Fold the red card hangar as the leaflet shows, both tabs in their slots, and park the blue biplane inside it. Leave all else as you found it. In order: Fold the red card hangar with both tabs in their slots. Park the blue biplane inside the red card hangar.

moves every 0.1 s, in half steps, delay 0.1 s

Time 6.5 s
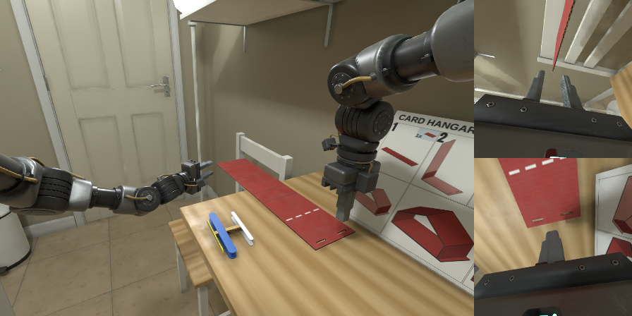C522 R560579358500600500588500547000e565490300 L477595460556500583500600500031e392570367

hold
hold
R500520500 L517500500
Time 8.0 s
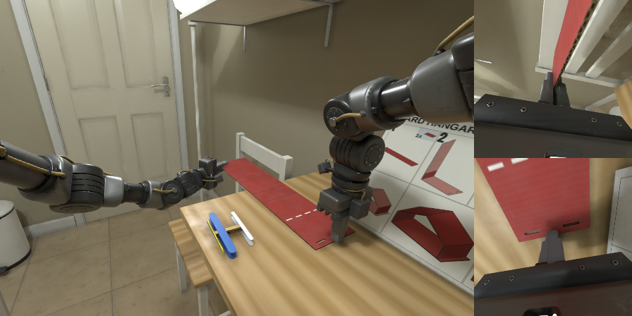C522 R560594358500600501588500547000e564501302 L491595468556500583500600500002e412570370

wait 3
L502504503
L504506505
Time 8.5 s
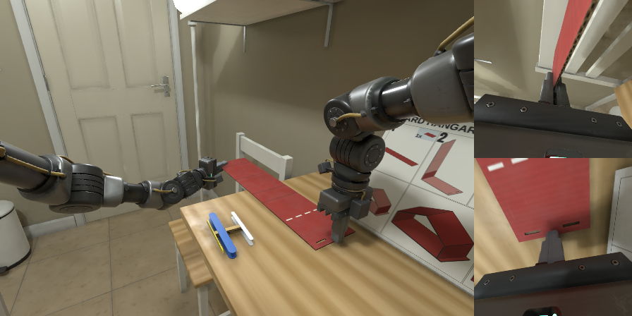C522 R560594358500600501588500547000e564502302 L491595468556500583500600500002e412570370

L505506506
hold
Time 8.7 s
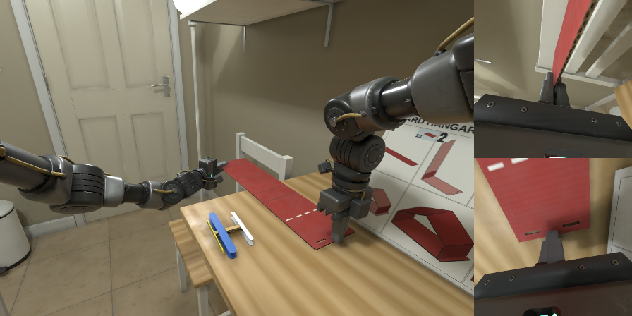C522 R560594358500600501588500547000e564502302 L491595468557500582500600500002e412570370

hold
hold
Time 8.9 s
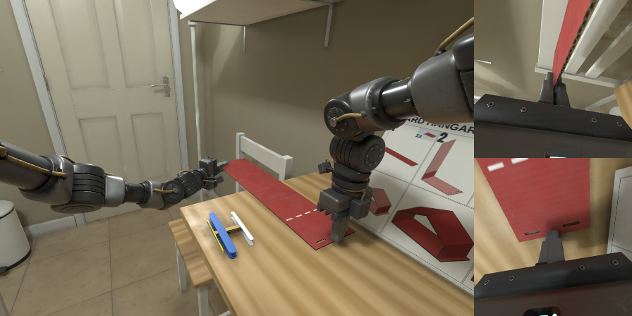C522 R560594358500600501588500547000e564502302 L491595468557500582500600500002e412570370

L501490504501500502500
L501476504505500504500
L501460502513500508500e481486514
